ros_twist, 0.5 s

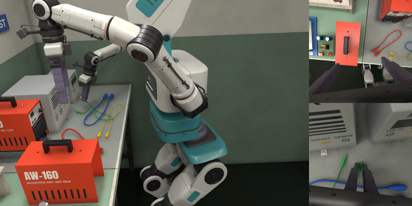R 452 -402 846, 29 -16 -94, -50 -86 0, 14. L 478 175 1146, 0 0 -100, 0 -100 0, 128. Base. Camera 372 995 1484, -21 -86 -46, -97 25 -4

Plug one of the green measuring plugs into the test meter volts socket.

right_twist: {linear: {x: -0.005, y: -0.192, z: 0.028}, angular: {x: -0.01, y: 0.01, z: 0.54}}
right_gripper: {position: 0.000}
left_twist: {linear: {x: 0.000, y: 0.000, z: 0.000}, angular: {x: 0.00, y: 0.00, z: 0.00}}
left_gripper: {position: 0.128}
cmd_vel: {linear: {x: 0.000, y: 0.000}, angular: {z: 0.000}}
